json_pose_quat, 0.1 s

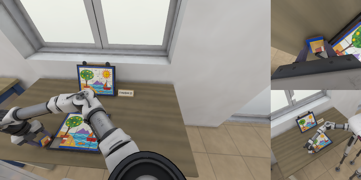R 320 581 25, 2 -16 -99, 90 -43 9, 54. Base. Camera 248 21 639, 68 18 -71, 26 -97 0
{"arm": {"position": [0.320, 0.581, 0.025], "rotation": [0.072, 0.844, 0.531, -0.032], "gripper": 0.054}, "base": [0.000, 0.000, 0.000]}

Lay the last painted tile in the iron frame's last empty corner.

{"arm": {"position": [0.320, 0.581, 0.029], "gripper": 0.045}}
